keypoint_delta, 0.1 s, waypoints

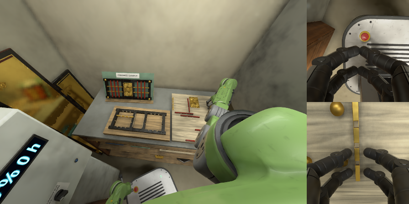R 490 697 516, 0 100 0, -99 0 11, 16, tips 18 -16 146, 18 17 147, -18 17 146, -18 -16 146. L -195 1006 -19, 0 100 0, 92 0 38, 0, tips 18 9 146, 18 -4 146, -18 -6 146, -18 7 146. Base. Head -22 50. Camera 1498, 0 77 64, 100 0 0

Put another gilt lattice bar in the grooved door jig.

R501504500483501501516501498t500506500i500490500m500493500r500508500 L500500501499500500499500500t500498499i500503498m500504499r500496499 B499500500 E504500
